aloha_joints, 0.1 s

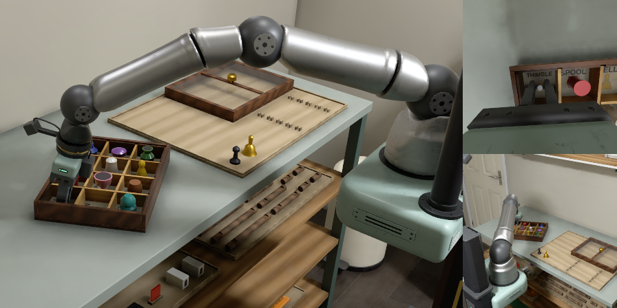R joints -38 71 14 47 -19 54 22, 587 510 25, 16 9 -98, 50 -87 0, 18. Torso joints 526. Camera -344 1392 834, 46 -75 -47, -83 -56 8
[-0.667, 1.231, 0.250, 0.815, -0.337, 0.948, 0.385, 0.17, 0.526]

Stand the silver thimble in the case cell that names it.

[-0.671, 1.240, 0.249, 0.798, -0.338, 0.964, 0.384, 0.30, 0.526]
